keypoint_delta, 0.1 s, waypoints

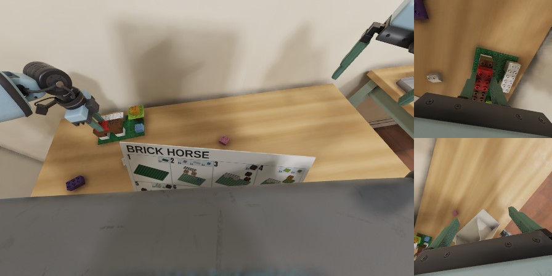R 324 198 236, 0 100 0, 80 0 -60, 110. L -412 463 325, 1 100 0, -24 0 97, 31. Base. Head -3 60. Camera 549, 0 87 50, 100 0 0

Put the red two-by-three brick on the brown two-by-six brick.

R499500501 L501502500506501471491501530 B500499500 E501499
